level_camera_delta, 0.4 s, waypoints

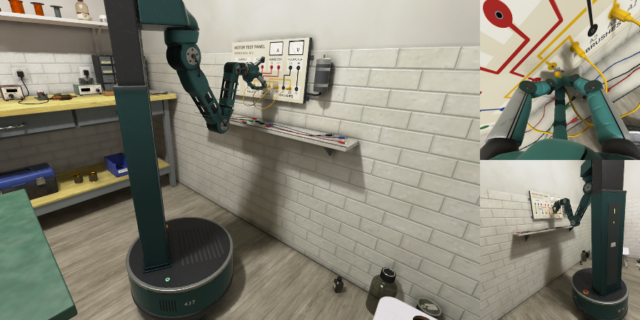R 128 119 1400, 66 59 46, -18 72 -67, 2, tips 0 -5 150, 9 5 152, -12 7 152. Base. Camera 1133, 0 37 93, 100 -1 0

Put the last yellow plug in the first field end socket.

R504500504500501500498t500504498i488493493m513492493 B500500500
